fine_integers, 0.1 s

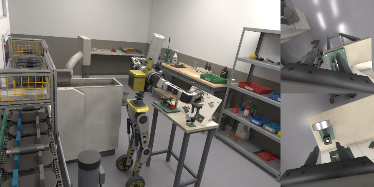R 398 -345 121, 3 0 -100, -1 100 0, 55. L 313 319 231, 0 1 -100, 88 -47 0, 60. Base. Camera -808 -1735 862, 39 86 -33, 92 -38 12
39810,-34471,12121,-215,31077,14,5545,31267,31917,23129,-26889,-16132,-68,5989,0,0,0

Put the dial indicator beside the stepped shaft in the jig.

39736,-34420,11536,-426,31069,17,5545,31267,31913,23127,-26889,-16131,-69,5989,-5,1,2
